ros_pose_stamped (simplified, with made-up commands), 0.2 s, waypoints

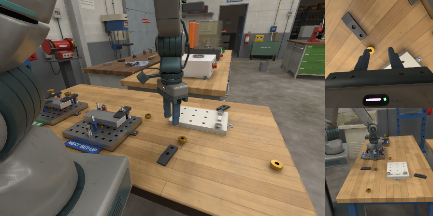R 376 -202 89, 0 0 -100, 83 56 0, 44. Base. Camera -71 -238 342, 89 13 -44, 13 -99 -3
pose: {position: {x: 0.3763, y: -0.2015, z: 0.0888}, orientation: {x: 0.469, y: 0.883, z: 0.000, w: 0.001}}
gripper: {position: 0.0437}
base: {forward: 0.0000, left: 0.0000, turn_left: 0.000}

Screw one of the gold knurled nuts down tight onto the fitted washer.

pose: {position: {x: 0.3658, y: -0.2328, z: 0.0577}, orientation: {x: 0.343, y: 0.939, z: -0.004, w: 0.001}}
